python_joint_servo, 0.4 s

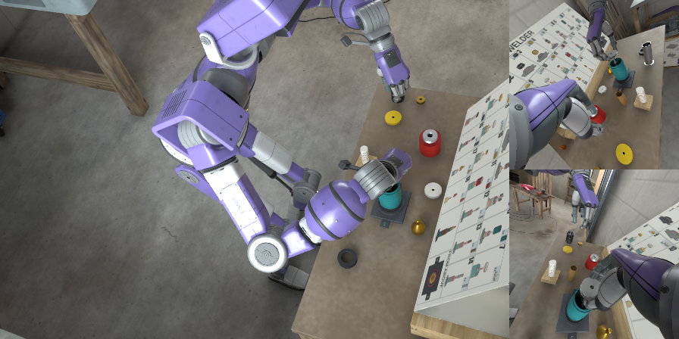R joints 61 34 -37 109 75 -81 -17, 434 -52 166, -17 10 -98, 35 94 4, 36, tips 15 20 124, 24 72 126, 6 71 125, -10 42 56. L joints 32 56 -10 137 63 -76 2, 383 187 183, 0 1 -100, -71 70 1, 13, tips 15 -27 124, 15 -67 126, 7 -43 74, -10 -40 66. Torso joints 432. Base. Camera 709 -817 1527, -38 42 -82, 91 35 -23
right.servo_j([1.073, 0.597, -0.647, 1.909, 1.310, -1.405, -0.300])
right.gripper.move(0.036)
right.move_thumb(0.015, 0.020, 0.124)
right.move_index(0.024, 0.072, 0.126)
right.move_middle(0.006, 0.071, 0.125)
right.move_ring(-0.010, 0.042, 0.056)
left.servo_j([0.567, 0.978, -0.181, 2.383, 1.093, -1.321, 0.029])
left.gripper.move(0.013)
left.move_thumb(0.015, -0.027, 0.124)
left.move_index(0.015, -0.067, 0.126)
left.move_middle(0.007, -0.043, 0.074)
left.move_ring(-0.010, -0.040, 0.066)
torso.move(0.432)
base.move(0.000, 0.000, 0.000)

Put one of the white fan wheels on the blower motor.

right.servo_j([1.062, 0.596, -0.651, 1.901, 1.303, -1.394, -0.312])
right.gripper.move(0.021)
right.move_thumb(0.016, 0.033, 0.122)
right.move_index(0.023, 0.065, 0.124)
right.move_middle(0.006, 0.067, 0.124)
left.gripper.move(0.014)
left.move_thumb(0.014, -0.026, 0.124)
